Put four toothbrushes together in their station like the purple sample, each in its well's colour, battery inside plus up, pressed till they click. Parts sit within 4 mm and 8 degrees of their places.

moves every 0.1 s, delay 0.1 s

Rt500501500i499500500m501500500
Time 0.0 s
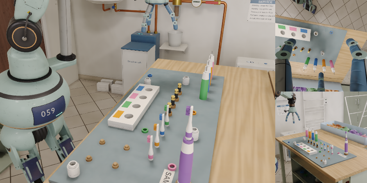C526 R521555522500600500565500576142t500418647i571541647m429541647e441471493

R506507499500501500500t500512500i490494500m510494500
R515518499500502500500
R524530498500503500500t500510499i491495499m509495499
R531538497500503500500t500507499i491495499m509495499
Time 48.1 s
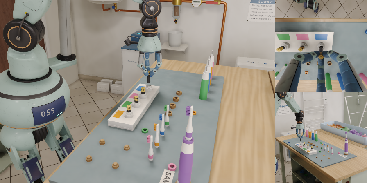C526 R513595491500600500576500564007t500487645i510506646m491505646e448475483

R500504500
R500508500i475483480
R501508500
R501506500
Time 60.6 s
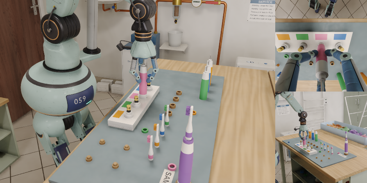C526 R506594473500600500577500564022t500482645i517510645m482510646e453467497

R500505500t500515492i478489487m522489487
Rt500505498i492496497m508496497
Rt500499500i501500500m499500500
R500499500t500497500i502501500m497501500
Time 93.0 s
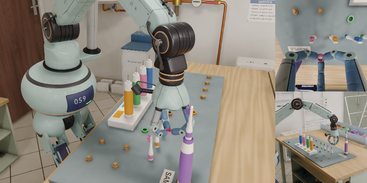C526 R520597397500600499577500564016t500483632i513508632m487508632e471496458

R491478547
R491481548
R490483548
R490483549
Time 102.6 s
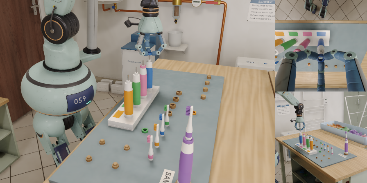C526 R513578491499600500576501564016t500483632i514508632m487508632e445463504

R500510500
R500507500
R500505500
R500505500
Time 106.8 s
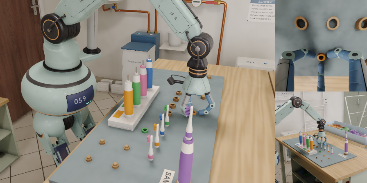C526 R551620451500600500576500564028t500478632i520512632m481511633e492500479

R500503500t500503500i496497500m504497500
Rm504497500
Rt500503500i496498500m504498500
R499498500t500503500i496498500m504498500
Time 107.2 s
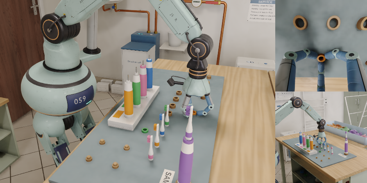C526 R551621451500600500576500564020t500481632i516509632m485509632e492501479

R499491500t500504500i496498500m504498500
R499481500t500501499i497498498m503498498
R496469499t500506495i490494492m510494492
R491460498t500511491i483490485m517490485
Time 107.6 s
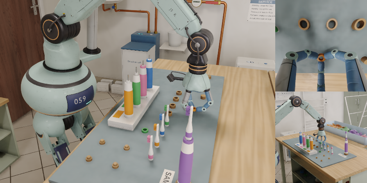C526 R551612451500600500576500564017t500483632i514508632m486507632e489496480

R484456496t500513491i482490485m518491485
R478457495t500512492i483490486m517491486
R471462493
R466466491
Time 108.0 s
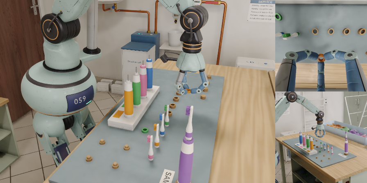C526 R541594449500600500576500564016t500483631i514508631m487507632e477483483

R462470490
R460474490
R458477490
R457479489
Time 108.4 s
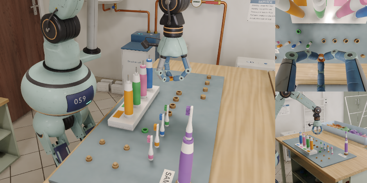C526 R524582445500600500576500564016t500483631i514508631m487507632e462473486

R456481489
R456482489
R456484489
R458488490
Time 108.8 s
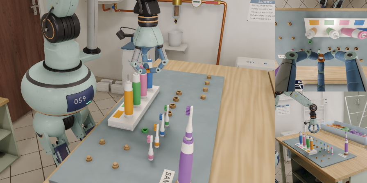C526 R502573440500600500576500564016t500483631i514508631m487507632e449466491

R466497492
R478505494
R490506497
R498502499
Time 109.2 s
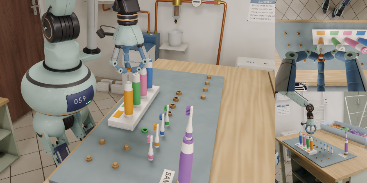C526 R493574438500600500576500564016t500483631i514508631m487507632e445465493

R500500500
hold
R500501500
R501506500500500501500
R501511500500500502500
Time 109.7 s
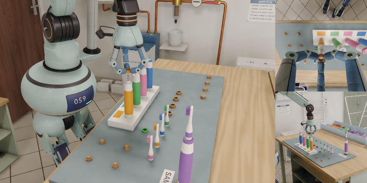C526 R493575438499600500577500564016t500483631i514508631m487507632e445465492

R501513500
R500513500
R500510500
R500507500
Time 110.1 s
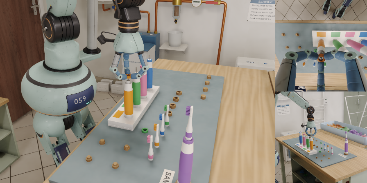C526 R494581438498600500576502564016t500483632i514508631m487507632e448466490

R500505500
R500504500
R500505500
R500505500
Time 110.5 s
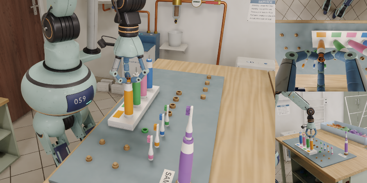C526 R494583438498600500576502564016t500483632i514508631m487507632e449467489

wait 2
R500500500
hold
Rt500509494i487492490m514493490
Rt500503498i495497497m505498497
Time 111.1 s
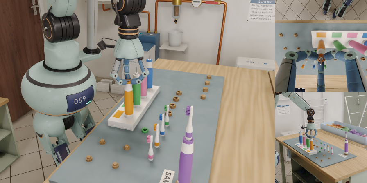C526 R494584438498600500576502564016t500483632i514508631m487507632e449467489

R500499500t500499500i501500500m499500500
R500498500t500497500i503502500m497502500
R500496500t500495500i504503500m496503500
R500487500t500492500i507504500m492505500
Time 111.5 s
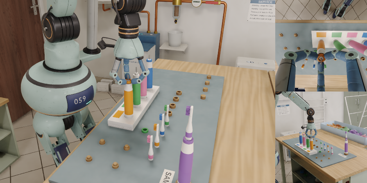C526 R494583438498600500576502564022t500480632i517510632m484509632e449467489

R501478499t500494501m494504501
R506478496i503502501
R513486491t500502501i499499501m501500501
R523502483
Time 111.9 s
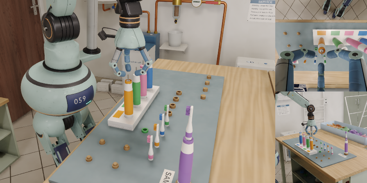C526 R498574435498600500576502564032t500476633i521512633m479512633e448466491

R530516477t500502500i498499500
R534525475500500499500
R533529476
R531532477
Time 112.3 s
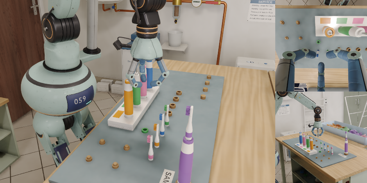C526 R510584426498600501577501564030t500477633i520512633m480512633e460475478

R529534479499500498500
R522532484
R513527491
R505516496
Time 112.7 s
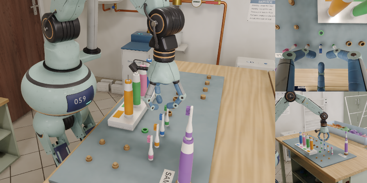C526 R520597418499600500577501564030t500477633i520512633m480512633e470486469

R501505499
hold
hold
R500511500
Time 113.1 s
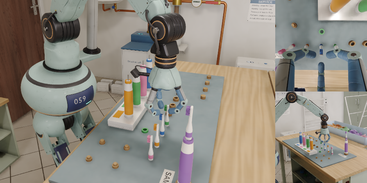C526 R520599418500600500577500564030t500477633i520512633m480512633e470486469

R500523500
R500531500
R500534500
R500530500
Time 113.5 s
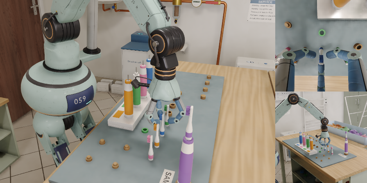C526 R520613418499600500577500564030t500477633i520512633m480512633e474492465

R500522500t500504500i496497500m505497500
R500512500
R500506501t500504500i496498500
Rt500504500i495498500m505497500
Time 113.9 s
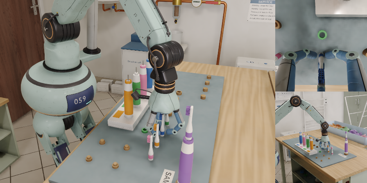C526 R520618418500600500577500564021t500481633i516509633m485509633e476495463

R500501500t500504500i495498500m505497500
R500501499t500504500i496497500m505497500
R500500500t500504500i496497500m505497500
R500492500t500504500i496497500m505497500
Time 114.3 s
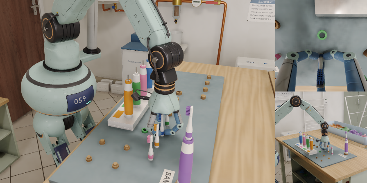C526 R520618418500600500577500564011t500485633i512507633m490506634e476495463

R499482501t500502500i500500499m500499499
R497471505t500505496i492496494m508495493
R495463512t500510491i486492487m515491486
R492459520t500514489i481489483m519489482
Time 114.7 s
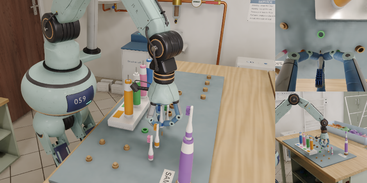C526 R519606421500600499577500564008t500487632i511506632m491505632e472488468

R488458528i482489484
R486460533t500513491m518490484
R485462536501499500500
R484464539
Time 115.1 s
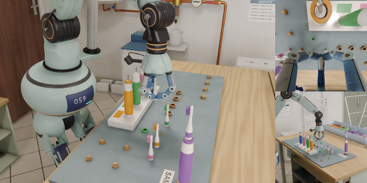C526 R513586437501600499576500565007t500487632i511506632m491505632e461474482

R483466540
R484467540
R485467541
R487467541501499501500
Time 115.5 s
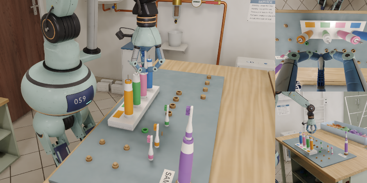C526 R506572455501600499576500565007t500487632i511506632m491505632e446464496

R490467541
R495467542
R500466543
R507468542
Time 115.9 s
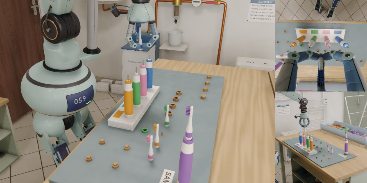C526 R504559471500600499575501566007t500487632i511506632m491505632e433461506

R513472541
R516487537
R516505531
R513526522501499500500
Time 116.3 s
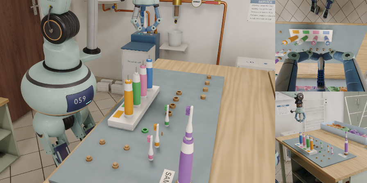C526 R510553486500600499575501566007t500487632i511506632m491505632e431460507

R509541514
R504542508
R501534503
R500519501
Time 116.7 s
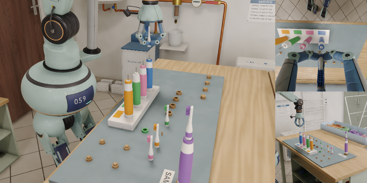C526 R512571491499600499575501566007t500487632i511506632m491505632e440462505

hold
Rt500511492i483491487m516491487
Rt500509494i486493490m513493490
R500501500
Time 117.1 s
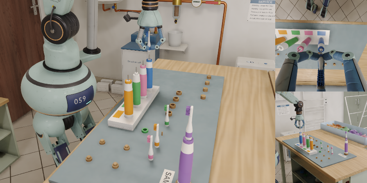C526 R512571491500600500575500566007t500487632i511506632m491505632e440462505

R501504500501502502500
R502506500501505504500
R502506500
R501505500500501501500
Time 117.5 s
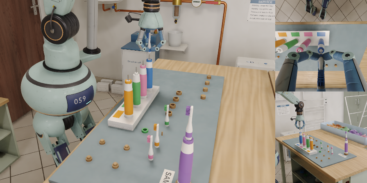C526 R513573491496600501578503563007t500487632i511506632m491505632e444463504

R500505500
R500506500
R500509500
R500512500
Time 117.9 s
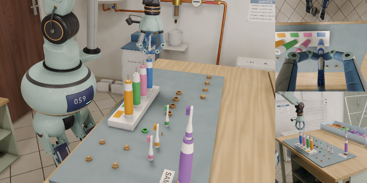C526 R513576491496600501578503563008t500487632i511506632m491506632e446463504

R500514500t500509493i485493489m514492489
R500514500t500511492i484492487m516491487
R499511500t500512491i482491485m517490486
R499506500t500513491i481491485m518490485
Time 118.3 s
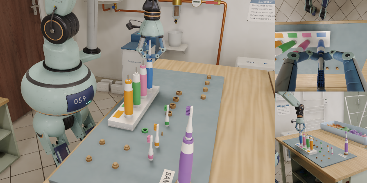C526 R513580491496600501578503563008t500487631i511506632m491506632e448464503

R500499500
R500493500
R500493500t500511492i483491486m516491486
Rt500508495i486493490m513493490
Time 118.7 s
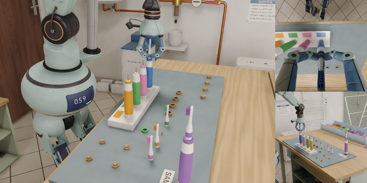C526 R513578491496600501578503563007t500487631i511506632m491506633e447463503

hold
hold
R500503500
R500506500t500506496i489495493m510494493
Rt500502499i496498498m504498498
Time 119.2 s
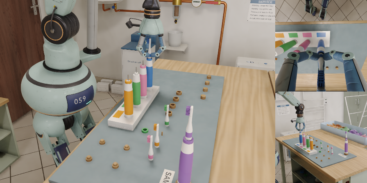C526 R513579491496600501578503563008t500487632i511506632m491506633e448464503

Rt500499500i501500500m499500500
R500499500t500497500i503502500m497502500
R500497500t500495500i505503500m495503500
R500486500t500489501i509505499m489506499
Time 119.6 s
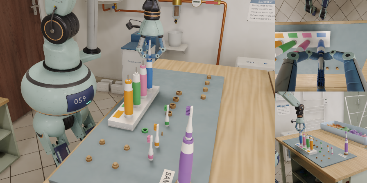C526 R513579491496600501578503563012t500485632i513507633m489507633e447464503

R500472500t500493501i507504500m491505500
R499459500t500496500m494503500
R500451500t500498499i504502500m496502500
R500448500t500498500
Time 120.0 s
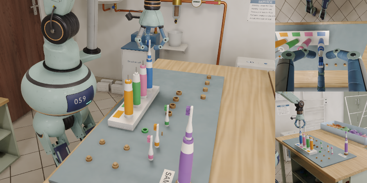C526 R513562491497600500578502563031t500476632i520512632m480512633e438461505

R500448500i502501500
R500447500
R500448500
R500448498500500500500
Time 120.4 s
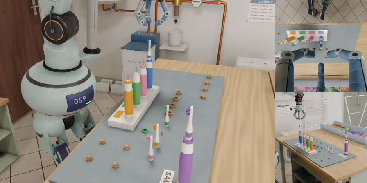C526 R513539491497600500578502563034t500475633i522513632m478513632e431460507

R499450494
R495459487
R492472479
R488493470500500500500
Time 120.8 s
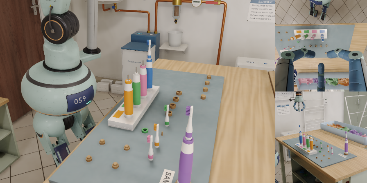C526 R511521485497600500578502563034t500475633i522513632m478513632e428460508

R485511463
R485525462
R485533463
R486537464
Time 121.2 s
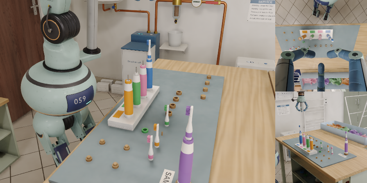C526 R505528471497600501578501563034t500475633i522513632m478513632e429460508

R487538465
R488538465499500499500
R490538464
R493539463
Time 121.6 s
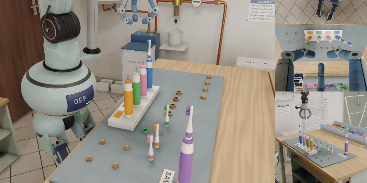C526 R498546454498600501578500563034t500475633i522513632m478513632e434461505

R497539463
R503538463
R508538464
R513540466
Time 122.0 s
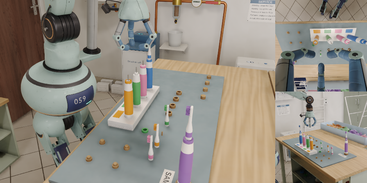C526 R498561439498600501578501563034t500475633i522513632m478513632e445465494

R517541469499500499500
R516545475
R512548482
R508551488498500499500
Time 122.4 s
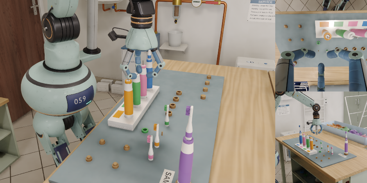C526 R504579427498600502578500563034t500475633i522513632m478513632e457473480

R506552491
R504554495499500499500
R502552498
R501545500
